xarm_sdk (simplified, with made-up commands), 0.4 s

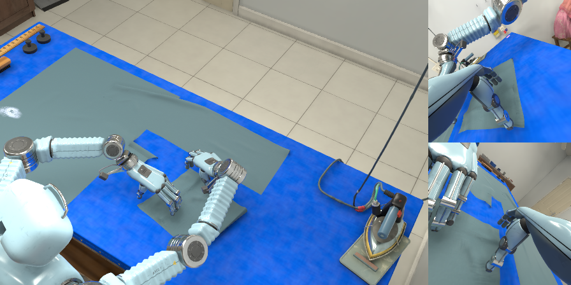R 723 -101 58, 1 0 -100, 42 91 0, 108, tips 16 23 126, 25 155 128, 6 155 128, -11 156 123, -28 156 103. L 555 -39 46, 0 -1 -100, -12 99 -1, 108, tips 16 -22 126, 25 -155 127, 7 -155 128, -11 -156 123, -27 -152 106. Camera -272 -700 1478, 60 33 -73, 53 -84 5
right.set_servo_cartesian([723.0, -100.8, 57.7, -180.0, 0.4, 155.1])
right.set_gripper_position(850)
right.move_thumb(16.4, 22.8, 126.3)
right.move_index(24.9, 155.0, 127.6)
right.move_middle(6.4, 155.0, 127.7)
right.move_ring(-11.2, 155.9, 122.5)
right.move_little(-27.9, 156.1, 102.6)
left.set_servo_cartesian([555.2, -39.5, 45.5, -179.6, -0.2, -173.0])
left.set_gripper_position(850)
left.move_thumb(15.8, -22.5, 126.4)
left.move_index(25.3, -154.8, 127.4)
left.move_middle(7.0, -155.0, 127.7)
left.move_ring(-11.4, -155.7, 122.6)
left.move_little(-27.2, -151.9, 106.2)

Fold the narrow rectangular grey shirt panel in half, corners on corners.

right.set_servo_cartesian([691.0, -171.5, 98.8, -180.1, 0.3, 149.4])
right.move_thumb(16.4, 22.9, 126.4)
right.move_index(24.9, 154.8, 127.7)
right.move_middle(6.5, 155.7, 127.0)
right.move_ring(-11.1, 156.0, 122.5)
right.move_little(-27.8, 156.1, 102.5)
left.set_servo_cartesian([541.5, -9.9, 93.0, -179.6, -0.1, -163.8])
left.move_thumb(15.9, -22.2, 126.4)
left.move_index(25.2, -154.8, 127.4)
left.move_middle(7.1, -155.1, 127.6)
left.move_ring(-11.4, -155.9, 122.6)
left.move_little(-28.3, -155.6, 102.7)
